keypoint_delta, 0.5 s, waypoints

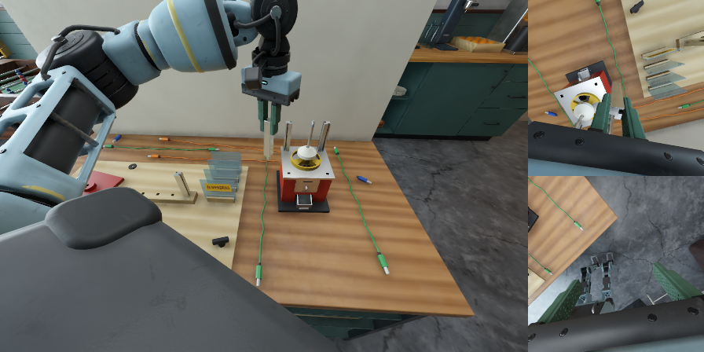R 393 115 17, -1 100 -1, 85 1 -53, 110. L 11 239 398, -1 100 0, -83 0 56, 18. Base. Head 32 45. Camera 520, 0 71 70, 100 0 0

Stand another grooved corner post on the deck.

R500500500500500499500500499 L659516499514500480491500520 B500500500
